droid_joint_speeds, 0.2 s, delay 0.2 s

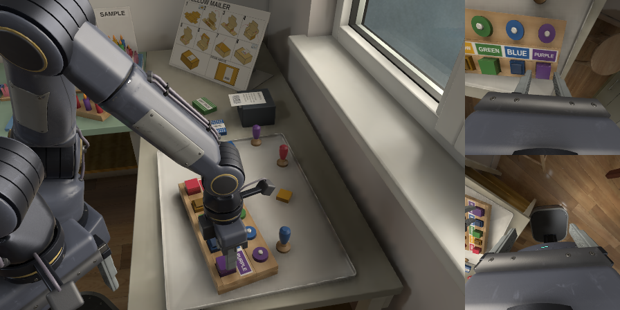R joints -58 35 -19 92 -5 68 43, 373 56 251, 0 0 -100, 0 -100 0, 110. L joints -28 40 -64 115 29 38 13, 384 337 83, 0 0 -100, 88 -48 0, 44. Torso joints 484. Base. Camera 680 20 688, -50 59 -63, 77 64 -2

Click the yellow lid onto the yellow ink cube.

[0.00, 0.00, 0.00, 0.00, 0.00, 0.00, 0.00, 0.00, 0.53, -0.02, -0.09, -0.32, 0.09, 0.22, 0.05, 0.60, 0.000, 0.000, 0.000, 0.00]
